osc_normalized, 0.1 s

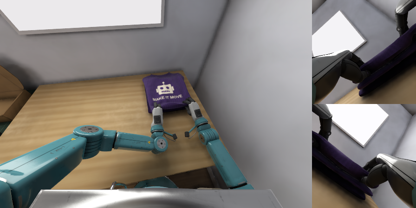R 550 -177 54, 81 24 -54, 53 9 84, 3, tips 10 40 123, 22 57 126, 2 60 127. L 521 -10 53, 84 4 -54, -54 -9 -84, 1, tips 20 -42 123, 20 -59 126, 4 -57 125. Base. Head 0 52. Camera 159 0 554, 62 0 -79, 0 -100 0

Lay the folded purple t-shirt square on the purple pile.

[0.004, 0.000, 0.006, 0.000, 0.000, 0.000, 1.00, -0.005, -0.026, 0.026, 0.003, 0.017, 0.011, -0.001, 0.009, 0.005, 0.003, 0.000, 0.009, 0.000, 0.000, 0.000, 1.00, -0.004, 0.026, 0.023, 0.002, -0.015, 0.010, -0.001, -0.006, 0.001, 0.000, 0.000, 0.000, 0.000, 0.000]
